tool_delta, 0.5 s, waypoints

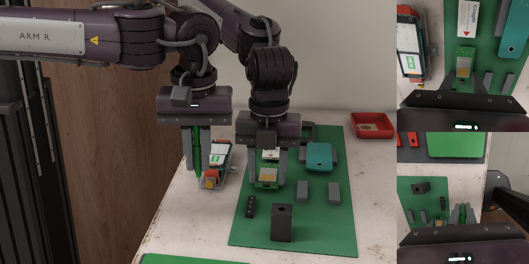R -15 389 719, 0 100 0, -100 0 10, 13. L 108 477 816, 0 100 0, 98 0 -21, 41. Base. Camera 496, -2 42 91, 100 4 0

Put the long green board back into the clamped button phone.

R500500500500500500487 L504487454500500500497 B500500500
